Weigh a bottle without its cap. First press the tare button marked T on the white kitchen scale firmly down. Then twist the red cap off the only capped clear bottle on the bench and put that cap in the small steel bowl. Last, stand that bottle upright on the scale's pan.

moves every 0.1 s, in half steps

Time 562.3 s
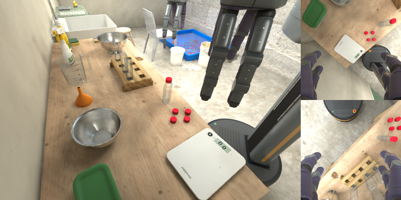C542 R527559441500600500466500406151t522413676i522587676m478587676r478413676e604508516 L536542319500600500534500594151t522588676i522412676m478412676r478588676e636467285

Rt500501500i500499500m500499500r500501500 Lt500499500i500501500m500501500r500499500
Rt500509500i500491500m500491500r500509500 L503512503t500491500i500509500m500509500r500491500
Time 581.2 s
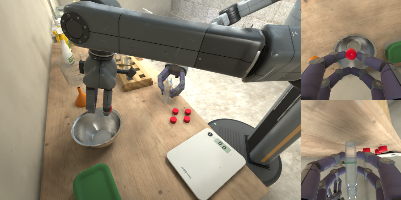C542 R521613388466547419592500461024t522479675i522522675m478522675r478478675e622558513 L458591335478598497517500401021t522520675i522480676m478494671r478508671e576530311

L465538470
L485520487
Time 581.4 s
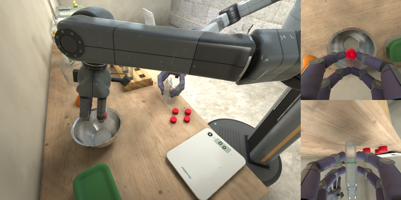C542 R520613388466547419592500461024t522479675i522522675m478522675r478478675e622558513 L455594333478597496517500401021t522520675i522480676m478494671r478508671e574531314

L497506497
hold
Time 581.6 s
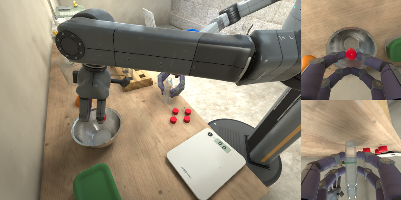C542 R521613388466547418592500462024t522479675i522522675m478522675r478478675e622558513 L455595332477597496517500401021t522520675i522480676m478494671r478508671e574531314

hold
L496516499500500503500
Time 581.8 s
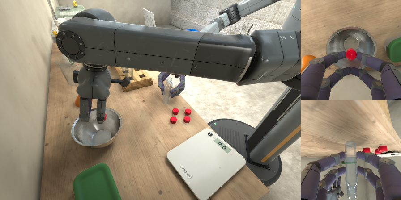C542 R521613388466547418592500462024t522479675i522522675m478522675r478478675e622558513 L454595332476597496517500401021t522520675i522480676m478494671r478508671e574531314

L493536496
L493558496
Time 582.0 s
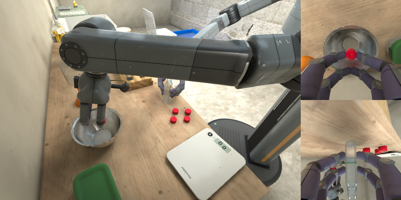C542 R521613388466547418592500462024t522479675i522522675m478522675r478478675e622558513 L453600332476597496517500401021t522520675i522480676m478494671r478508671e574533314

L491574498
L493572499
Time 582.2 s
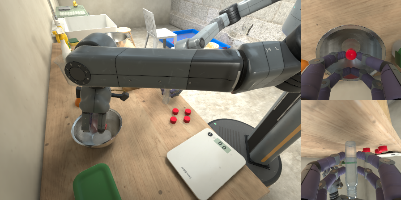C542 R521613388466547418592500462024t522479675i522522675m478522675r478478675e622558513 L453609331476597496517500401021t522520675i522480676m478494671r478508671e573535317

L494560500499500502500
L497544500
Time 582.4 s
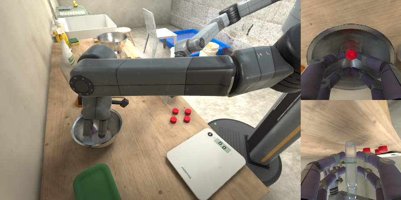C542 R520613388466547418592500462024t522479675i522522675m478522675r478478675e622558513 L452614331476597496517500401021t522520675i522480676m478494671r478508671e572537319

L500528500
L498512499
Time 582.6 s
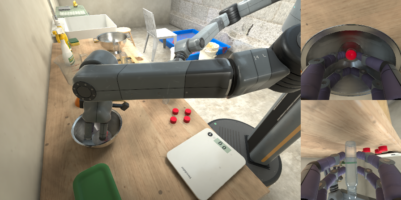C542 R521613388466547418592500462024t522479675i522522675m478522675r478478675e622558513 L452618331476597496517500401021t522520675i522480676m478494671r478508671e572538320

hold
hold
hold
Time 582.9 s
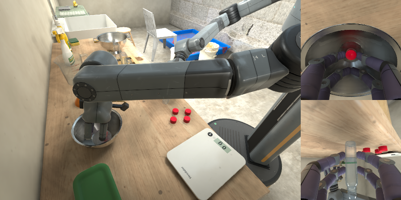C542 R521613388466547418592500462024t522479675i522522675m478522675r478478675e622558513 L452618331476597496517500401021t522520675i522480676m478494671r478508671e572538321

hold
Lt501482493i499527488m500514493r500486493
Lt500494498i500509497m500505498r500495498
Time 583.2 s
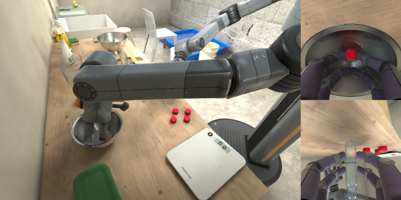C542 R521613388466547418592500462024t522479675i522522675m478522675r478478675e622558513 L452618331476597496517500401021t522520675i522480676m478494671r478508671e572538320

Lt500501500i500499500m500499500r500501500
Lt500502500i500498500m500498500r500502500
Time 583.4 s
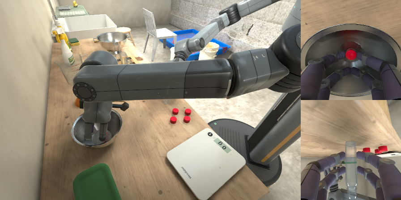C542 R521613388466547418592500462024t522479675i522522675m478522675r478478675e622558513 L452618331476597496517500401023t522522676i522479676m478493672r478509671e572538320

Lt500503500i500497500m500497500r500503500
Lt500503500i500497500m500496500r500503500
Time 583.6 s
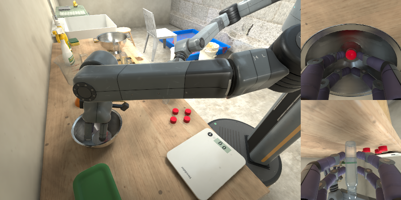C542 R521613388466547418592500462024t522479675i522522675m478522675r478478675e622558513 L452618331476597496517500401026t522523676i522477676m478492671r478510671e572538320

Lm500497500r500503500
Li500498500m500490502r500508502
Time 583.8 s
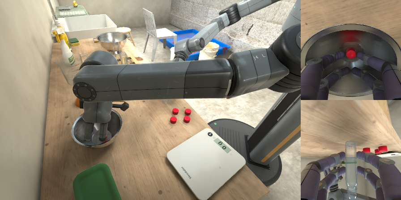C542 R521613388466547418592500462024t522479675i522522675m478522675r478478675e622558513 L452618331476597496517500401030t522525676i522476676m478490671r478512671e572538320

Lm500489503r500510503
Lm500489503r500510503
